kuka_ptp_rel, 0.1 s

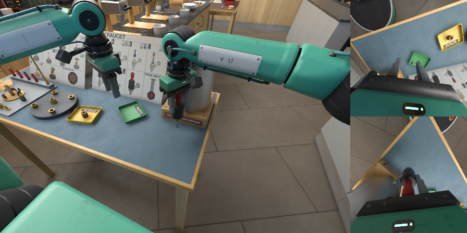R joints 103 -9 -92 74 -76 89 -159, 525 199 154, 0 1 -100, -88 47 0, 40. L joints 130 75 -111 118 107 -100 20, 450 399 210, 0 0 -100, 39 92 0, 43. Torso joints 563. Camera 131 36 508, 67 29 -69, 40 -92 0

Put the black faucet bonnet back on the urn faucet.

R: PTP_REL {A1 -0.16, A2 0.06, A3 -0.13, A4 0.21, A5 -0.13, A6 -0.18, A7 0.11}
R: GRIP(31.7)
